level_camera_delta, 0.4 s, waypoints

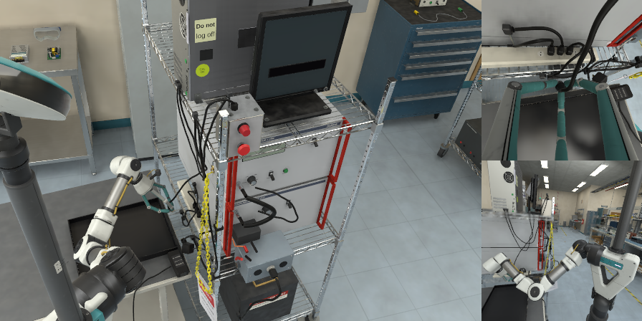R -208 1512 1338, 63 78 -5, -19 9 -98, 16, tips 0 -17 197, 10 5 198, -13 6 198. Base. Camera 1608, 4 67 74, 100 -6 0

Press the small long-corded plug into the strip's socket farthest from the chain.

R499490490479471483517t499531488i477479486m537472476 B500500500
